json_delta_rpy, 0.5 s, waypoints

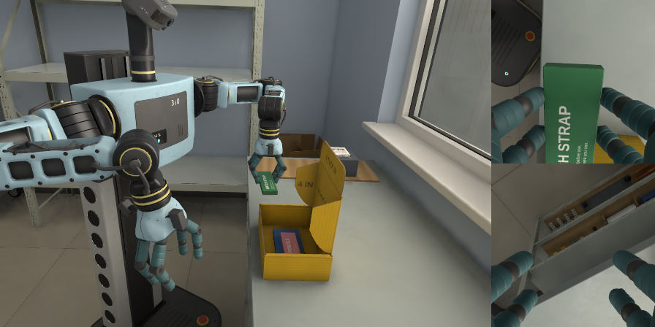R 401 -290 929, 17 14 -98, -2 99 13, 64, tips 19 -40 131, 19 40 131, -19 40 131, -19 -40 131. L 333 211 894, 0 0 -100, 80 60 0, 39, tips 19 27 131, 19 -29 131, -19 -30 131, -19 26 131. Base. Camera 739 -648 1331, -45 80 -38, 86 50 3

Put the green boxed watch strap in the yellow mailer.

{"right": {"position": {"x": 0.3, "y": -0.5, "z": -0.3}, "index": {"index_x": 0.0, "index_y": -0.1, "index_z": -0.2}, "ring": {"ring_x": 0.0, "ring_y": 0.2, "ring_z": 0.0}}, "left": {"position": {"x": 102.6, "y": -140.9, "z": -7.3}, "rotation": {"roll": -0.2, "pitch": -0.2, "yaw": -5.5}, "grip": 0.22, "thumb": {"thumb_x": 0.0, "thumb_y": -9.2, "thumb_z": -2.0}, "index": {"index_x": 0.0, "index_y": 16.0, "index_z": -4.0}, "middle": {"middle_x": 0.0, "middle_y": 14.6, "middle_z": -3.0}, "ring": {"ring_x": 0.0, "ring_y": -12.4, "ring_z": -2.9}}}
